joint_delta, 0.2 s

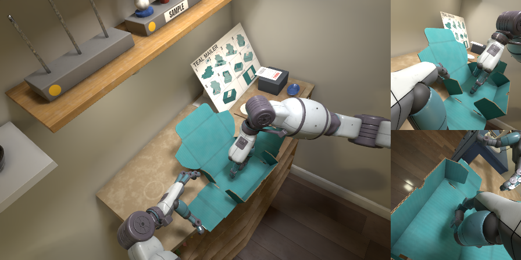R joints 74 24 -44 100 57 -91 -39, 723 -30 899, 20 -25 -95, 7 97 -24, 0, tips 44 95 117, 39 135 150, 7 50 80. L joints 61 40 -20 88 100 -83 -6, 702 221 948, -44 -55 -71, -75 66 -5, 119, tips 21 39 134, 30 -155 136, 6 -155 136. Torso joints 449. Base. Camera 381 412 1722, 54 -39 -74, -70 -70 -14

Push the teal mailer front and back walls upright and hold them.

R501498489496486496501500t500500501i502502500m500500500 L466492528474536523524500t500501500i500500500m500500500 T499 B500500500
